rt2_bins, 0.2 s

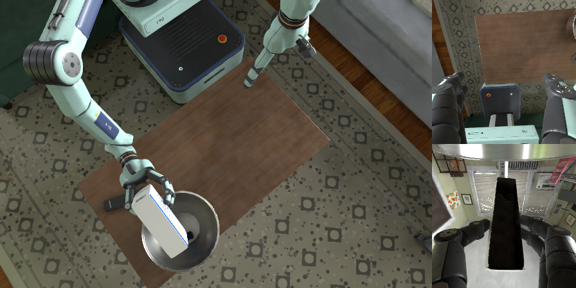R 703 -575 242, 96 -8 26, 6 100 5, 54, tips 0 -38 176, 15 38 177, -15 38 177. L 624 -76 426, 0 0 -100, 0 -100 0, 152, tips 0 92 177, 15 -91 178, -15 -91 178. Camera 836 -456 1114, -19 16 -97, 63 77 0

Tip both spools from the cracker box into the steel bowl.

0 127 129 142 84 135 139 190 128 128 128 128 128 128 128 128 128 128 128 128 128 128 128 0 128 128 128 128 128 128 128 128 128
